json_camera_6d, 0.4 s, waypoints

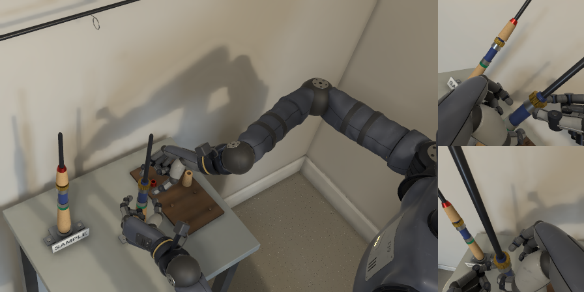R -159 81 1339, -71 68 20, -54 -70 47, 26, tips 15 19 124, 15 75 126, 6 44 74, -10 40 65, -22 39 57. L -181 130 1360, -3 -58 82, 98 13 13, 28, tips 15 -17 124, 15 -76 125, 6 -44 74, -10 -41 63, -22 -40 57. Camera 1303, 18 -63 -75
{"right": {"position": [-0.159, 0.081, 1.339], "rotation": [-0.456, -0.225, -0.861, -0.537, -0.702, 0.467], "gripper": 0.026, "thumb": [0.015, 0.019, 0.124], "index": [0.015, 0.075, 0.126], "middle": [0.006, 0.044, 0.074], "ring": [-0.010, 0.040, 0.065], "little": [-0.022, 0.039, 0.057]}, "left": {"position": [-0.181, 0.130, 1.360], "rotation": [0.176, -0.808, -0.563, 0.984, 0.125, 0.128], "gripper": 0.028, "thumb": [0.015, -0.017, 0.124], "index": [0.015, -0.076, 0.125], "middle": [0.006, -0.044, 0.074], "ring": [-0.010, -0.041, 0.063], "little": [-0.022, -0.040, 0.057]}}

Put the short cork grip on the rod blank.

{"right": {"position": [-0.120, 0.066, 1.397], "rotation": [-0.511, -0.207, -0.834, -0.502, -0.716, 0.485], "gripper": 0.026, "thumb": [0.014, 0.019, 0.124], "index": [0.015, 0.076, 0.125], "middle": [0.006, 0.044, 0.074], "ring": [-0.010, 0.040, 0.066], "little": [-0.021, 0.039, 0.060]}, "left": {"position": [-0.154, 0.149, 1.303], "rotation": [0.177, -0.807, -0.563, 0.984, 0.126, 0.128], "gripper": 0.027, "thumb": [0.015, -0.017, 0.124], "index": [0.014, -0.076, 0.125], "middle": [0.006, -0.044, 0.074], "ring": [-0.010, -0.041, 0.066], "little": [-0.022, -0.040, 0.059]}}
